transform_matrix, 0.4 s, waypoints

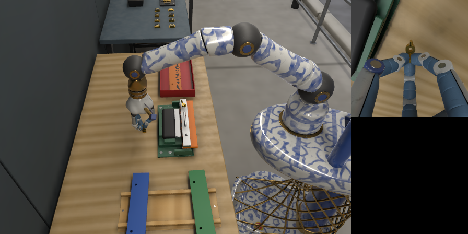R 604 243 64, 1 0 -100, 91 41 1, 0, tips 0 -8 147, 6 6 147, -5 3 145. Base. Camera 236 869 822, 25 -66 -71, -94 -35 -1
matrix: -0.408 0.913 0.007 0.604 0.913 0.407 0.005 0.243 0.002 0.008 -1.000 0.064; gripper: 0.000; thumb: 0.000 -0.008 0.147; index: 0.006 0.006 0.147; middle: -0.005 0.003 0.145
base: 0.000 0.000 0.000

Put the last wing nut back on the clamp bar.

matrix: -0.389 0.921 0.009 0.498 0.921 0.389 0.005 0.223 0.001 0.011 -1.000 0.085; thumb: 0.000 0.003 0.141; index: -0.007 -0.005 0.137; middle: 0.004 -0.002 0.139
